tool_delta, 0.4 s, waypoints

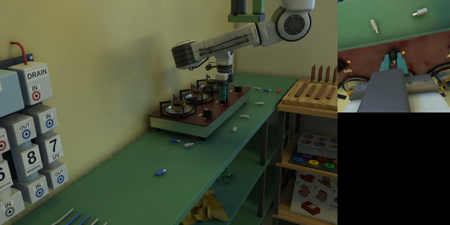R 230 543 1544, 0 100 0, -52 0 -85, 21. Base. Camera 658, -2 37 93, 100 6 0

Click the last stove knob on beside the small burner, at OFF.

R516500450500500500539 B500500500
